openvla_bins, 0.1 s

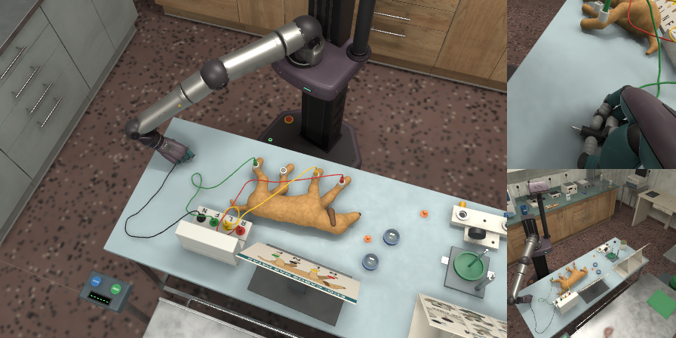R -257 -62 1820, 26 18 95, 83 46 -31, 2, tips 18 33 104, 19 57 105, 7 44 69, -10 40 62, -21 40 55. Camera 1547, -7 -47 -88

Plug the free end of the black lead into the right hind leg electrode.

128 128 128 128 128 128 0 128 127 129 128 129 129 128 128 127 128 128 127 128 128 128
